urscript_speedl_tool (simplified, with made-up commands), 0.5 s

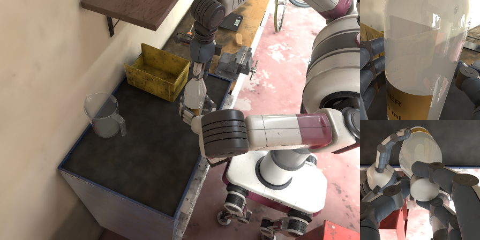R 99 682 650, 1 100 0, 30 0 95, 27, tips 0 -18 143, 23 0 144, 0 26 147, -23 0 144. L 97 827 645, -30 0 95, 95 0 30, 74, tips 0 46 145, 23 -45 147, 0 -45 147, -23 -45 147. Camera 957, 4 83 56, 100 -5 0

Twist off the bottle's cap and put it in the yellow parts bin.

right: speedl(in_tool([0.000, 0.000, 0.000, 0.00, 0.00, 0.00]), a=5)
right: rq_move(231)
right: set_thumb([0.000, 0.000, 0.000])
right: set_index([0.000, 0.002, 0.002])
right: set_middle([0.000, 0.000, 0.000])
right: set_ring([0.000, 0.000, 0.000])
left: speedl(in_tool([0.000, 0.000, 0.000, 0.00, 0.00, 0.00]), a=5)
left: rq_move(147)
left: set_thumb([0.000, -0.023, -0.006])
left: set_index([0.000, 0.020, -0.001])
left: set_middle([0.000, 0.020, -0.002])
left: set_ring([0.000, 0.019, -0.002])
